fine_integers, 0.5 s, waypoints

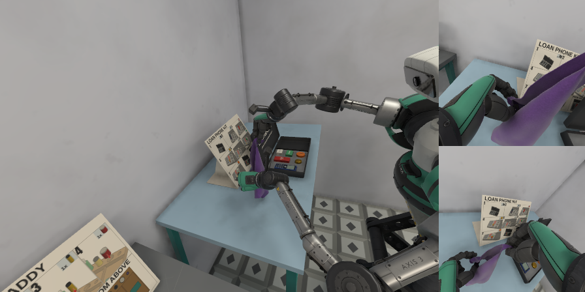R 578 -59 311, 20 -1 -98, 66 -74 14, 0, tips 15 40 125, 24 50 125, 6 49 126, -10 43 56, -22 42 51. L 622 -12 147, 25 -76 -59, -95 -32 0, 9, tips 15 -35 124, 24 -59 125, 6 -58 125, -10 -40 66, -21 -39 59. Base. Camera 346 658 669, 45 -77 -44, -89 -44 -15
57783,-5944,31139,28429,11007,2884,0,1518,3989,12533,2419,5046,12547,633,4893,12637,-1013,4317,5586,-2202,4192,5099,62173,-1232,14714,19575,-14084,9854,870,1516,-3482,12413,2374,-5872,12539,628,-5832,12502,-978,-4013,6571,-2097,-3895,5941,0,0,0

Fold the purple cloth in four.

57822,-5892,31115,28429,11004,2888,0,1580,5584,11952,2166,4442,12273,592,4122,12246,-1015,4284,5572,-2126,4106,5084,62198,-1150,14745,19578,-14078,9849,231,1516,-3882,12413,2374,-5372,12539,628,-5432,12502,-981,-4033,6568,-2156,-3893,5908,-48,-66,1
